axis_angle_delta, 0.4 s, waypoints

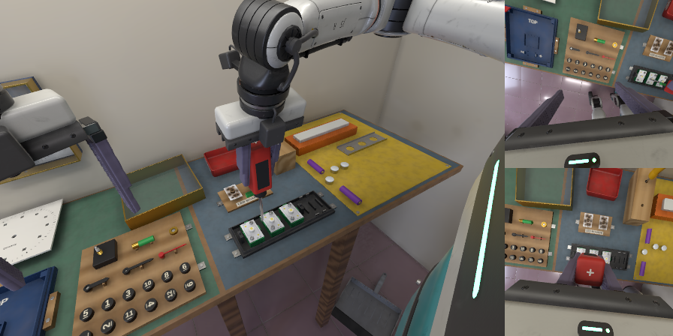R 425 -124 181, 24 -10 -97, -37 -93 0, 42. L 477 156 244, 0 0 -100, 0 -100 0, 128. Base. Camera 179 126 474, 56 -55 -62, -74 -66 -9

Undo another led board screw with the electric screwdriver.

right position: 2.7 1.1 -0.9; rotation: 0.28 -0.91 0.29 0.3; gripper: 3.2
left position: 0.1 0.0 0.0
